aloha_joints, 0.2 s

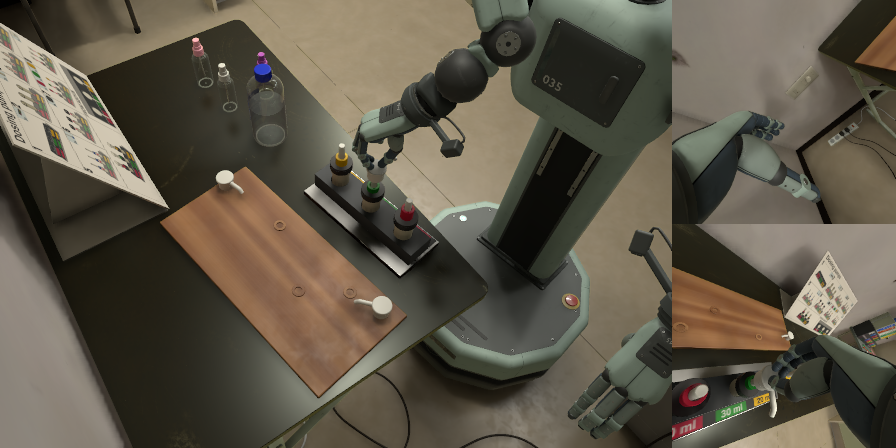R joints 148 3 49 132 67 -14 67, 401 -152 165, 1 -1 -100, 65 -76 1, 5, tips 13 31 103, 19 48 104, 5 49 104, -8 34 55. L joints 151 55 43 119 60 1 -32, 485 283 216, 0 0 -100, -100 0 0, 81, tips 13 10 103, 18 -89 104, 3 -89 105, -11 -90 102. Torso joints 632. Base. Camera 845 209 827, -39 -40 -83, -73 69 1
[2.632, 0.959, 0.749, 2.082, 1.045, 0.016, -0.550, 1.00, 0.013, 0.010, 0.103, 0.018, -0.089, 0.104, 0.003, -0.089, 0.105, -0.011, -0.090, 0.102, 2.584, 0.054, 0.854, 2.297, 1.162, -0.243, 1.162, 0.06, 0.013, 0.031, 0.103, 0.019, 0.048, 0.104, 0.005, 0.049, 0.104, -0.008, 0.034, 0.055, 0.632, 0.000, 0.000, 0.000]

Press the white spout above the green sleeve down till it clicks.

[2.627, 0.950, 0.751, 2.072, 1.043, 0.011, -0.550, 1.00, 0.013, 0.010, 0.103, 0.018, -0.089, 0.104, 0.003, -0.089, 0.105, -0.011, -0.090, 0.102, 2.547, 0.040, 0.838, 2.301, 1.148, -0.210, 1.175, 0.19, 0.012, 0.025, 0.105, 0.020, 0.052, 0.106, 0.005, 0.053, 0.106, -0.008, 0.034, 0.055, 0.631, 0.000, 0.000, 0.000]
